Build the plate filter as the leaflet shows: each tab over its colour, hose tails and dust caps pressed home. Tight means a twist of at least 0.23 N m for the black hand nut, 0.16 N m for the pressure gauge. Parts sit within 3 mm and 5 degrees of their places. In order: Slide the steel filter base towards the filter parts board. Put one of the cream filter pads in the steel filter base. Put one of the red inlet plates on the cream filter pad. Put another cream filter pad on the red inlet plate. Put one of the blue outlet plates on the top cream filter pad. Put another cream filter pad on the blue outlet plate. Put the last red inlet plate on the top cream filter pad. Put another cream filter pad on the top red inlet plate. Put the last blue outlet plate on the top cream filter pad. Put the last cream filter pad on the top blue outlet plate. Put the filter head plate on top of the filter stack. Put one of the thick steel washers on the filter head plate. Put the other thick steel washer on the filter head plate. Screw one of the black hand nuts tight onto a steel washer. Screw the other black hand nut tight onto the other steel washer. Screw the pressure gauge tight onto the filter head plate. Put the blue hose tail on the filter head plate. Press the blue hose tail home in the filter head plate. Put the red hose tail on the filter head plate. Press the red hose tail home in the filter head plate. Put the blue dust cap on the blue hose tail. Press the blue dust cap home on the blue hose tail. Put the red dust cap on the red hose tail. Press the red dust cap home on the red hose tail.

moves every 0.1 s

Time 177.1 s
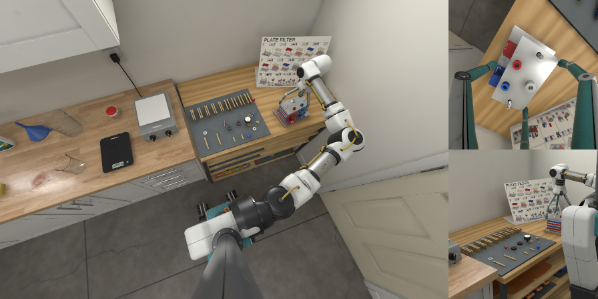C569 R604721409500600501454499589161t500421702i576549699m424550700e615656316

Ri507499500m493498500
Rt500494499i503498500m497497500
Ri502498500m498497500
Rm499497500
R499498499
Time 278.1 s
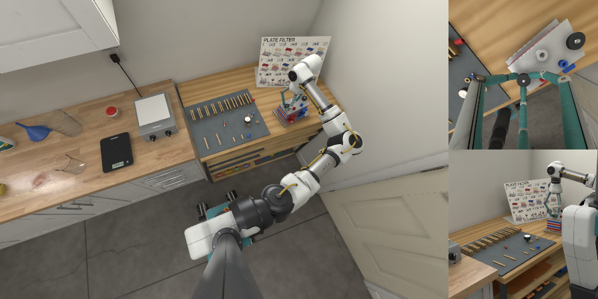C569 R589716402500600500577500436026t500481699i517510699m483510699e616659315

R499498498500458500500t500499500i501500500m499501500
R499498498500444500500t500499500i502500500m499501500
R499498498500434500500t500498500i502500500m499502500e500498500
R499498498500427500500t500497500i502501500m498502500
R499498499500424500500i502501500
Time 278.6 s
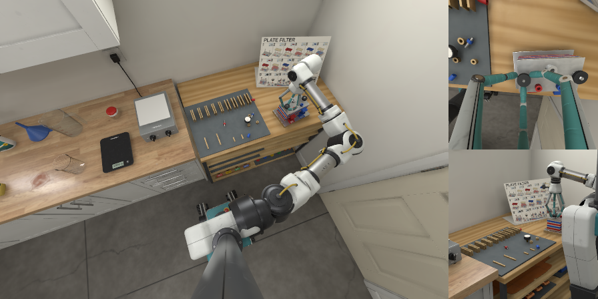C569 R589715402500600500600500492032t500479699i520511699m481512699e616659315

R500498499500423500500t500498500
R500499499500422500500t500498500m499500500
R500499498500422500500i501501500
R499499498500422501500t500498500
R499498498500422501500t500499501m499500501
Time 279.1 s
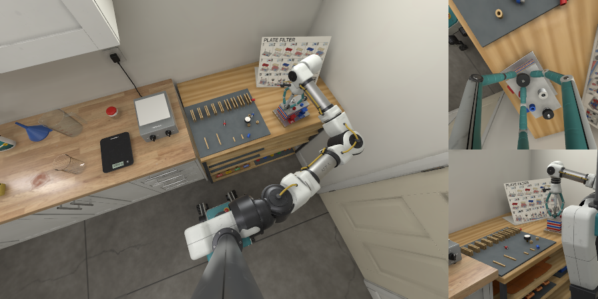C569 R590715402500600500549500587037t500475699i522513699m479512699e616659315

R499498499500422500500
R499498499500422500500e499499501
R499498499500423500500
R499498498500423500500
R500498498500423500500
